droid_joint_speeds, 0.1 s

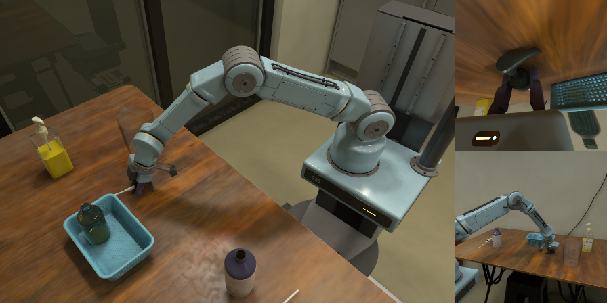R joints 40 60 -1 76 13 29 -47, 598 -429 15, 35 -12 -93, 32 95 0, 30. Torso joints 469. Base. Camera 902 240 863, -51 -48 -71, -69 73 0

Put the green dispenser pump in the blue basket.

[-0.10, -0.11, -0.15, -0.08, -0.09, 0.32, 0.11, 0.66, 0.000, 0.000, 0.000, 0.00]
